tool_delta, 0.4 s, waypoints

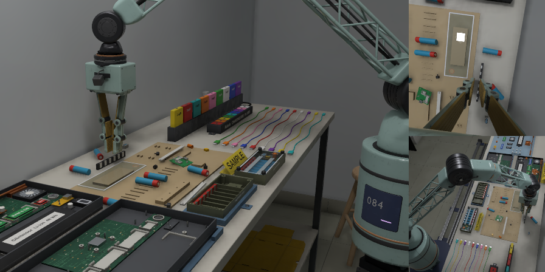R -259 419 1341, 0 100 0, -91 0 41, 16. Base. Camera 1299, 1 28 96, 100 -2 0

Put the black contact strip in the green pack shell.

R496510508498500500501 B500500500
